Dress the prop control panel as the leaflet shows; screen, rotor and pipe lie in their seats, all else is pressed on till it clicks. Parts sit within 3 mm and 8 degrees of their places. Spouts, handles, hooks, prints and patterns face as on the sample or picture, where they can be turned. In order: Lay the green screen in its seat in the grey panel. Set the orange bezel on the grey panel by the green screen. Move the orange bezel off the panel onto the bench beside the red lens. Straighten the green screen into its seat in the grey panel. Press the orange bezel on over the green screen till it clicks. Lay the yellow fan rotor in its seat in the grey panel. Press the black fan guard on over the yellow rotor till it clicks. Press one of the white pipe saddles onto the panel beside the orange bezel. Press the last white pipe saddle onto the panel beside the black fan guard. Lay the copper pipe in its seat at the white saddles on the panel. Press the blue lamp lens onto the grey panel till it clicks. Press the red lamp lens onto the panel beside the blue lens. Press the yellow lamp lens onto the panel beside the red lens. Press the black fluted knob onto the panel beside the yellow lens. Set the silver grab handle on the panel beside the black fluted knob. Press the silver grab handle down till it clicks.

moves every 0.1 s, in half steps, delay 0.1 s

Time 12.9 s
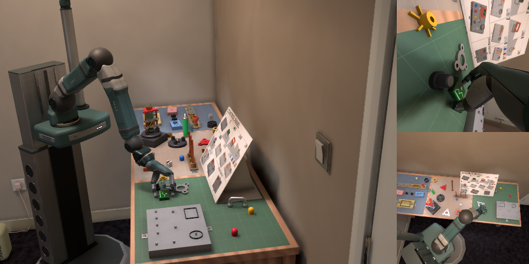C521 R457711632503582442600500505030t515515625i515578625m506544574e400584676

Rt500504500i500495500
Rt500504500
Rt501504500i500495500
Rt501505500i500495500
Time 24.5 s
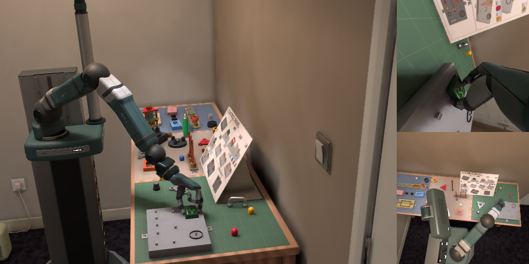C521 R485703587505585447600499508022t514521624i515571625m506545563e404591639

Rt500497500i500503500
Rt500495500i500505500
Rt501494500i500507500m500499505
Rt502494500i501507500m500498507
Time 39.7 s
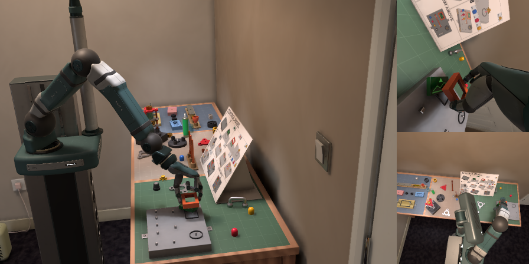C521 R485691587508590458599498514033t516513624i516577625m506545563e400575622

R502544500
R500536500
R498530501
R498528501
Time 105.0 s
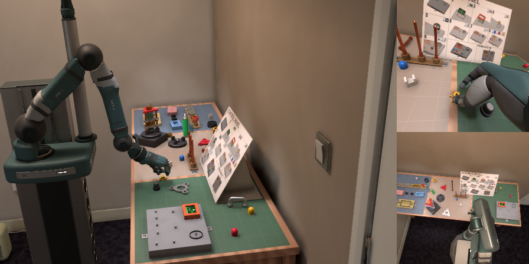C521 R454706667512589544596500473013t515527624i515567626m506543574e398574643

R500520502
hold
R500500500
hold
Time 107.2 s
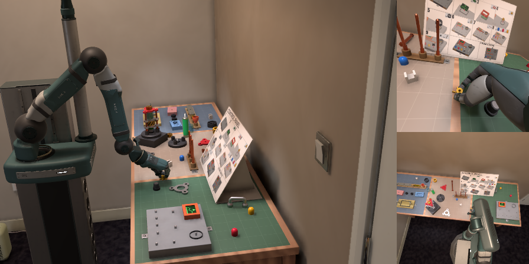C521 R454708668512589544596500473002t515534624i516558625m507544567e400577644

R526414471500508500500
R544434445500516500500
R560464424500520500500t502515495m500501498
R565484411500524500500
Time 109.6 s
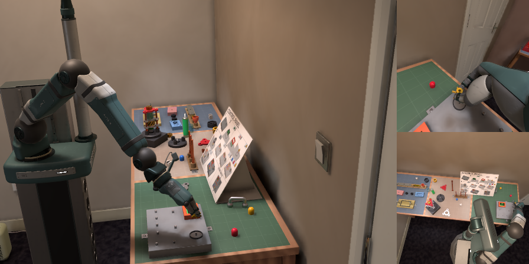C521 R489687555543587523547500412003t515534624i516558625m507545562e397579596

hold
hold
hold
hold
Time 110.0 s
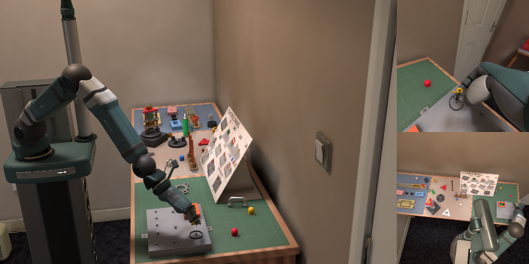C521 R489691553543587522547500412003t515534624i516558625m507545562e398582595

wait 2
R500516500501500502500
R500532500502500507500
R500538500502498507500
R500534500501498504500
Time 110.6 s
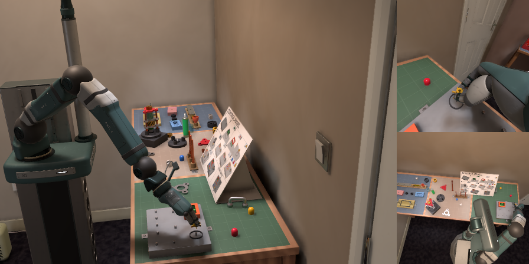C521 R489694553542588523547501412003t515534624i516558625m507545562e399584594

R500528500
R500524498
R498522500
R498520500
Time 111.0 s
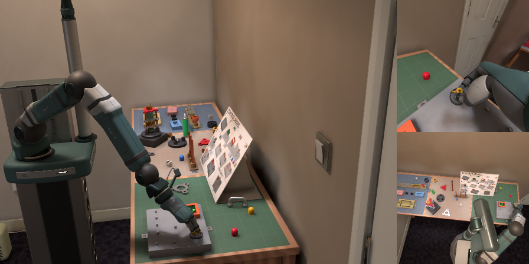C521 R489700553540589524548503412003t516533624i516558625m507545562e402587593

R500512500
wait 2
Rt500511496i502489496
Rt500504499i501496499
Rt500499500i500501500
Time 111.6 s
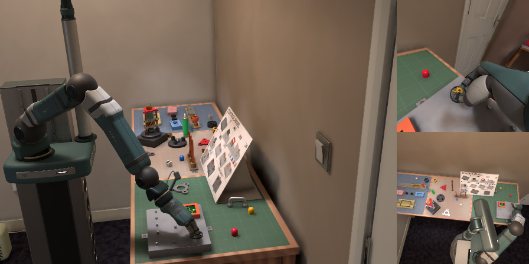C521 R489703553540589524547503412003t516534624i516558625m507545562e403589592

Rt500497500i499503500
Rt500495500i499505500
Rt499494500i499508500m500499505
Rt499493500i499509500m500499504
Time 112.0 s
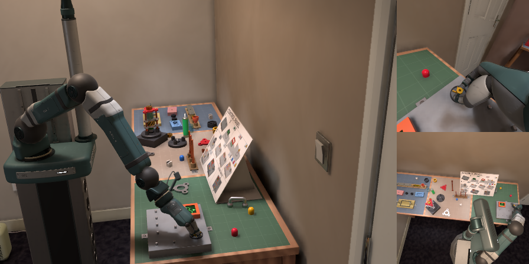C521 R489703553540589524547503412007t516531624i515561625m507545562e403589592

Rt499493500i500509500m500499508
Rt498492501i499509501m500500503
Ri499509501m500498504
Rt499498501i500504501m499500505
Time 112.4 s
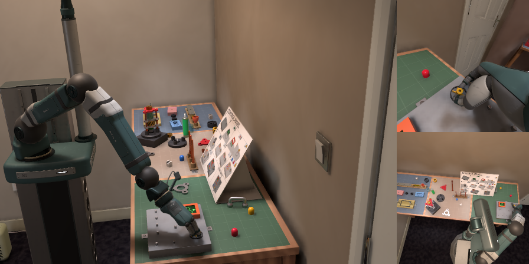C521 R489703553540589524548502412011t516528623i516564624m507544569e403589592

R498504500501500502500t499505500i500497500m500500503
Rt500511497i501491498m500501498
Rt500513496i501489497m500500497
Rt499494502i499505502m500500502
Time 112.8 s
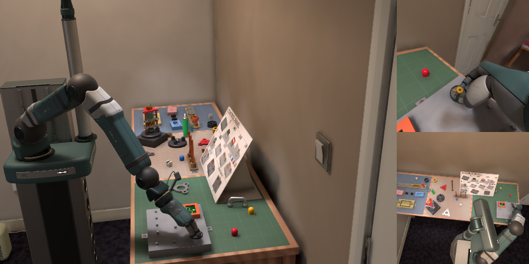C521 R489703553539589524547503412004t516533623i516560623m507543571e403589592

Rt499492502i498508502m500500502
Rt499491502i498509502m500500502
R500500500t499492502i498509502m500501502
Rt499492501i499509502
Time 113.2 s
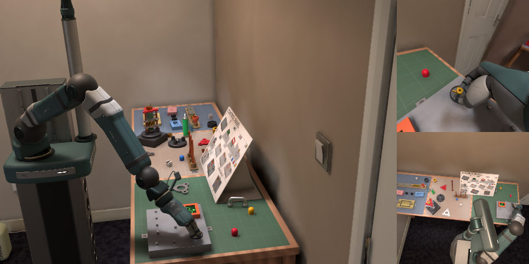C521 R489703553539589524547503412008t516530624i516563624m507543572e403589592

R500502500500500500500t499492501i499510502
hold
Rt499492501i499510502
R500502500
R500498500t498492501i498511501
R500496500i498511501
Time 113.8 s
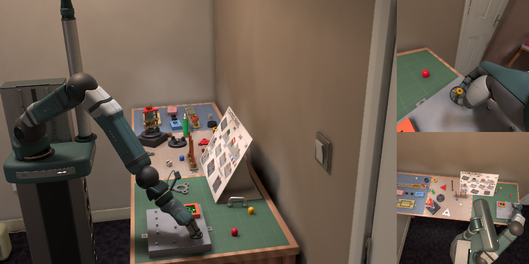C521 R489702553539589524547503412012t516527624i516564625m507544574e403589592

Rt499501500
Rt501505499i500502500
Rt501506499i501494499
Ri501493499
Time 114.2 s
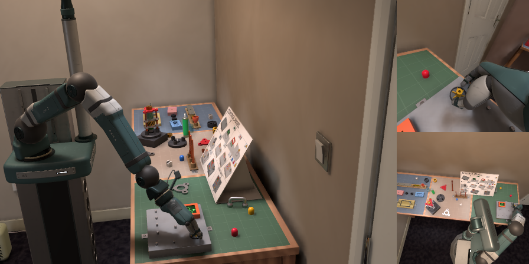C521 R489702553539589524547503412021t514523625i514574626m507544574e402588592

hold
Ri500497500
hold
hold
R498500500499500498500
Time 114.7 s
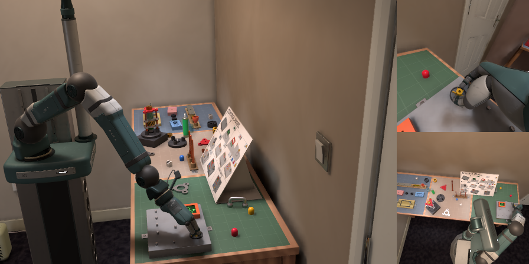C521 R489702553539589524547503412014t515527624i515567626m507544574e402588592

hold
R498502500497500495500
R500502500497500495500
Rt500504500i500494500
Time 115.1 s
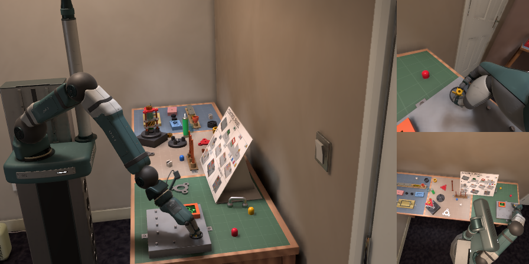C521 R489702553541588523548501412014t515527624i515567626m507544574e402588592

Ri500499500
hold
Rt500503500
Rt500503500
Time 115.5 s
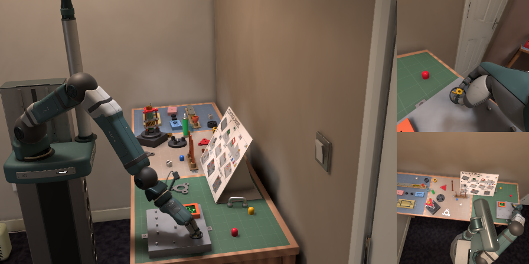C521 R489702553542588523548500412009t515531624i515566626m507544574e402588592

Rt500503500
Rt500501499i500496499
Rt500504499i501493499m500500497
hold
Rm500500497
Rt500504499i500497499m500500497
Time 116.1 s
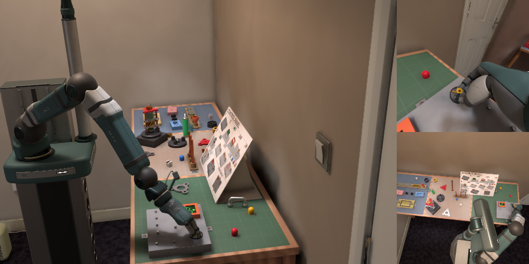C521 R489702553542588523548500412005t515533624i516560625m507544572e402589592

Rm500500497
Rt500505499m500500497
Rm500500497
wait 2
R500498500498498501500
R500498500497494505500
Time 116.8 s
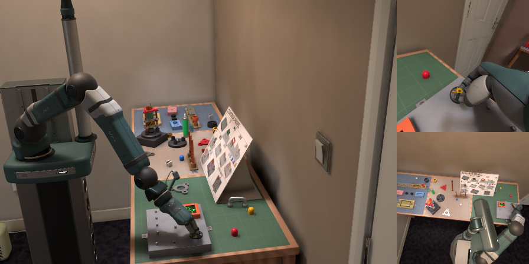C521 R489702553542588523548500412004t515533624i516560624m507544567e402588592

R500500498496492507500
R502500499496492507500
R502500500496492507500
R502498500497492505500
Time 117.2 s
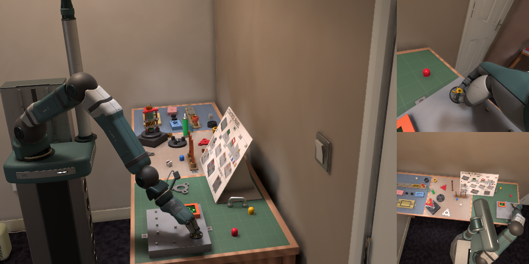C521 R489702553537590522552500414004t515533624i516560624m507544567e402588592

R502498499497492505500
R502498499496492507500
R500500500496492507500
R500500500497494505500
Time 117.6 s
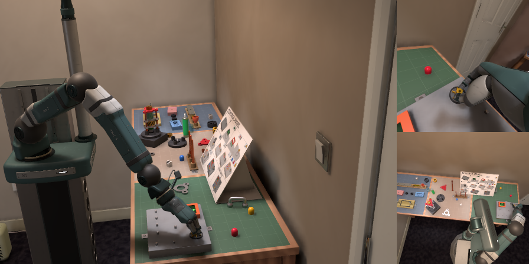C521 R489702553531593521556500417004t515533624i516560624m507544567e403588592

R500500500497496503500
hold
hold
R500500498
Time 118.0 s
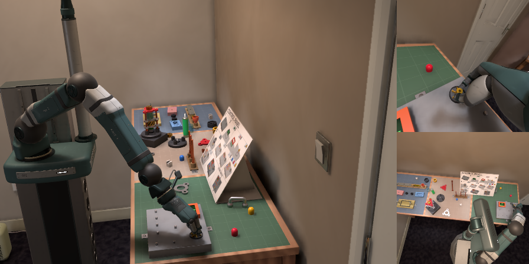C521 R489702553528594521559500419004t515533624i516560624m507544567e403588592

hold
Rt500502500i500499500
Rt500501500i500501500
Rt500498500i500502500
R500500500t500496500i500505500
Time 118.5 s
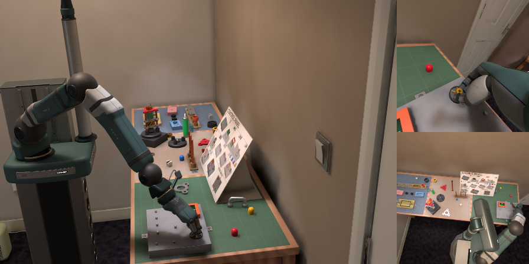C521 R489702553528594521559500419005t515532625i516560625m507544567e403589592

Rt500493499i500506500m500500502
Rt500494500i499505501
Ri499504501
Rt500499500m500500502
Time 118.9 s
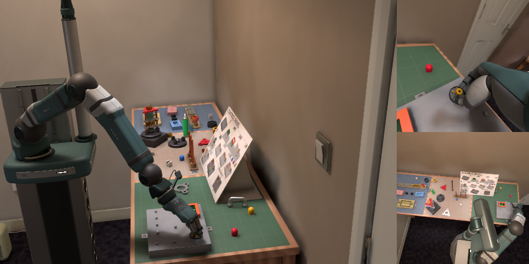C521 R489702553528594521559500419013t515526624i516566625m507544568e403589592

hold
Rm499500502
Rm499500502
Rm500500502
Rm500500502
R500488500m500500502
R500466500m500500502
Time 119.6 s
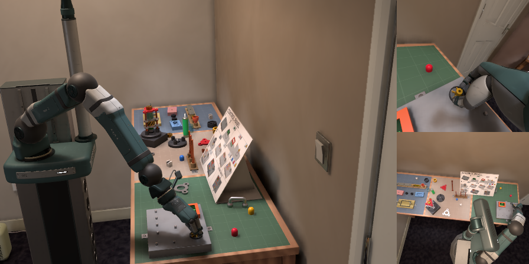C521 R489702553528594521559500419016t515525624i515568626m506544572e403589592

R503438505498498500500t500488500i500512500m500500502
R510416511498494501500t500483500i500518500
R521414524493486504500t500484500
R534428539490476508500t500491500
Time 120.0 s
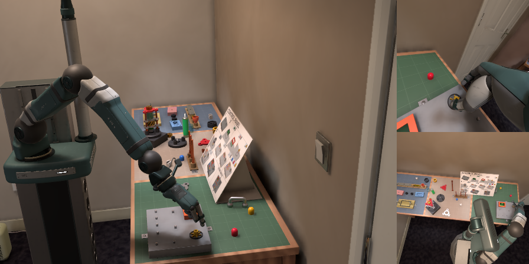C521 R490689554527594520561499421034t515514624i515581626m506544574e399582595

R541444551486470507500i500502500
R544456556486468507500
R543460558486468507500
R541462560486468507500
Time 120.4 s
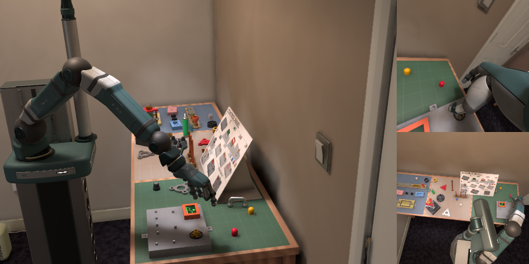C521 R498678564518597515576496435042t515508624i515586626m506544574e398578601

R540462561486468507500
R540462563484468506500
R538464563484470504500
R536464562486470505500
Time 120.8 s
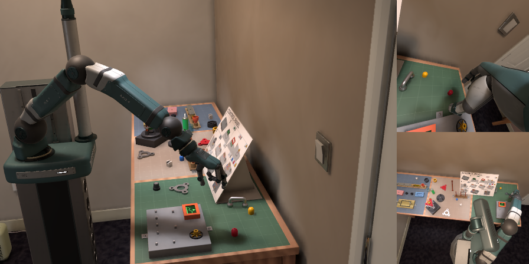C521 R506670576511599507589494455042t515508624i515585626m506544574e399577606

R529466557486474505500
R524474545489478503500
R515484531494486501500
hold
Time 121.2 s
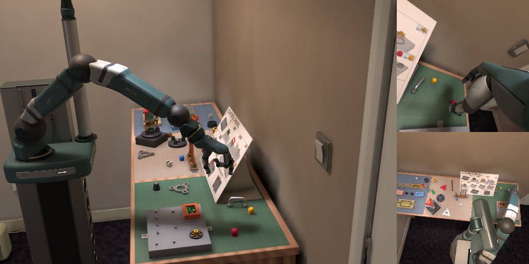C521 R511664586507600500596493472042t515508624i515585626m506544574e401577611

hold
hold
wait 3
R500502502
hold
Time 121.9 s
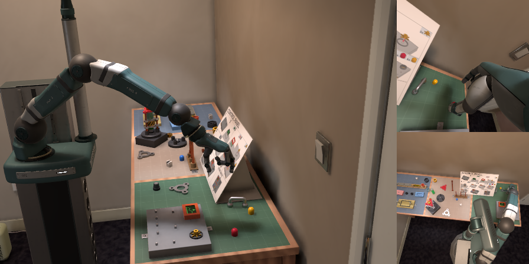C521 R512664587508600500596493473042t515508624i515585626m506544574e401577612

hold
hold
B499500500
B494500500
R498498500 B486500500
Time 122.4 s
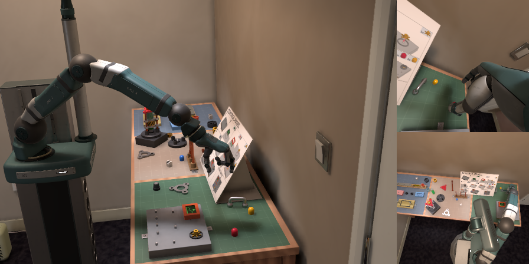C521 R512664588508600500596493473042t515508624i515585626m506544574e401577612

B478500499
B471500498
B464500497
B458500497
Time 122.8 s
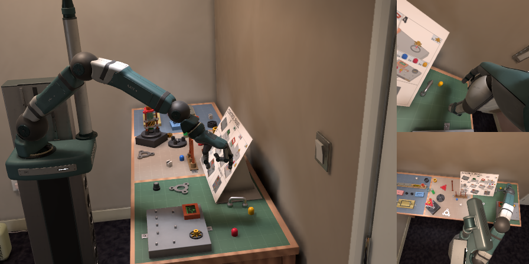C521 R511664596508600500596493473042t515508624i515585626m506544574e400577620

B451500497
B446500498
R500500500 B441500498
B436500499
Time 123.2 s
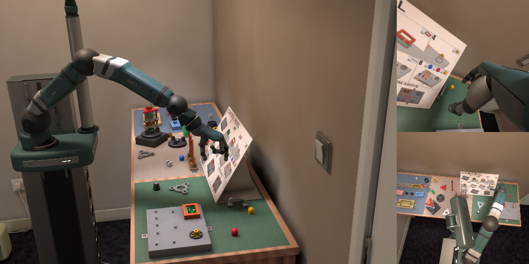C521 R508664614508600500596493473042t515508624i515585626m506544574e397577639

B432501499
B429501499
B427500499
B425500501
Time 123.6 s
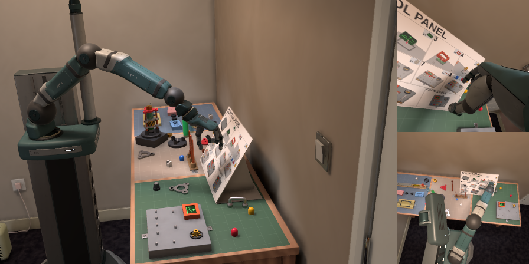C521 R504664641508600500596493472042t515508624i515585626m506544574e394577666

B423500500
B423500499
B424500499
B425500499
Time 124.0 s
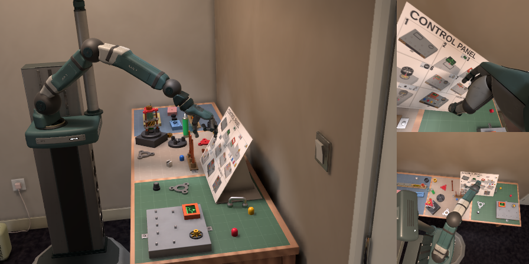C521 R500664672508600500596493472042t515508624i515585626m506544574e390577697

B427500499
B430500500
B433500500
B437500500
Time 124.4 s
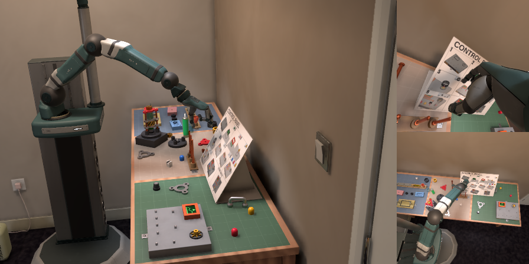C521 R496664702508600500596493472042t515508624i515585626m506544574e386577727

B442500499
B448500499
B454500499
B460500500
